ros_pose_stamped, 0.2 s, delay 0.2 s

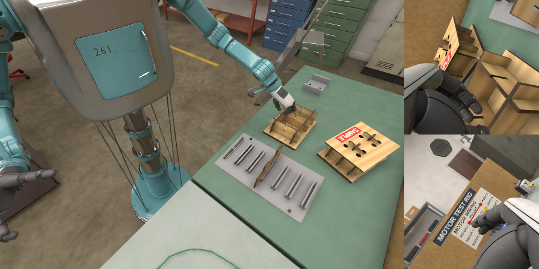R 382 -329 1227, 76 63 16, 65 -76 -4, 96, tips 15 -12 123, 21 106 124, 4 106 125. L 413 529 993, -6 41 -91, -99 -13 1, 17, tips 15 -31 124, 21 -63 126, 4 -63 125. Base. Camera 720 -162 1587, -53 40 -74, 62 78 -2
right_pose: {position: {x: 0.3817, y: -0.3291, z: 1.2270}, orientation: {x: -0.615, y: -0.208, z: -0.710, w: 0.275}}
right_gripper: {position: 0.0960}
right_thumb: {thumb_x: 0.0150, thumb_y: -0.0120, thumb_z: 0.1231}
right_index: {index_x: 0.0212, index_y: 0.1056, index_z: 0.1242}
right_middle: {middle_x: 0.0040, middle_y: 0.1063, middle_z: 0.1253}
left_pose: {position: {x: 0.4134, y: 0.5286, z: 0.9928}, orientation: {x: -0.735, y: 0.644, z: 0.164, w: 0.138}}
left_gripper: {position: 0.0167}
left_thumb: {thumb_x: 0.0150, thumb_y: -0.0311, thumb_z: 0.1244}
left_index: {index_x: 0.0213, index_y: -0.0631, index_z: 0.1258}
left_middle: {middle_x: 0.0038, middle_y: -0.0625, middle_z: 0.1252}
base: {forward: 0.0000, left: 0.0000, turn_left: 0.000}

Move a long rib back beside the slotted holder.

right_pose: {position: {x: 0.3816, y: -0.3290, z: 1.2270}, orientation: {x: -0.615, y: -0.208, z: -0.710, w: 0.275}}
left_pose: {position: {x: 0.4120, y: 0.5415, z: 0.9662}, orientation: {x: -0.735, y: 0.643, z: 0.161, w: 0.141}}
left_thumb: {thumb_x: 0.0151, thumb_y: -0.0309, thumb_z: 0.1244}
left_middle: {middle_x: 0.0039, middle_y: -0.0618, middle_z: 0.1251}
base: {forward: 0.0000, left: 0.0002, turn_left: 0.000}
